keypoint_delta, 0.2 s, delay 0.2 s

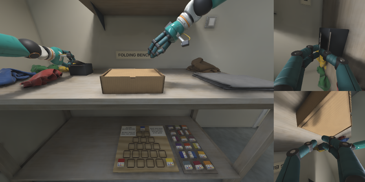R 77 12 469, -66 72 20, -54 -27 -80, 12, tips 0 -15 145, 12 14 147, -12 14 147. L -421 54 628, 3 27 96, 0 96 -27, 0, tips 0 7 145, 12 -6 146, -12 -5 147. Base. Camera 962, 0 39 92, 100 0 0

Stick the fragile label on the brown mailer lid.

R500500500t500500500i500500500m500500500 L501423511499524490499525494t500487493i500510495m500513494 B500500500
